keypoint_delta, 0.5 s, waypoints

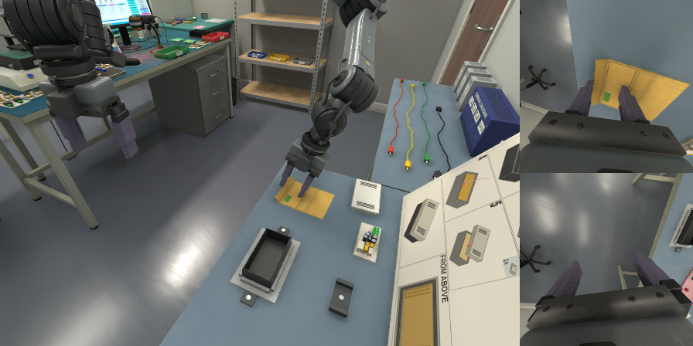R -284 263 405, 0 100 0, 98 0 -18, 94. L 92 471 531, -31 95 -6, 84 25 -48, 47. Base. Camera 493, 0 62 78, 100 -1 0

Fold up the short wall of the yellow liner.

R499500500 L502510499487498506501499498 B500500500
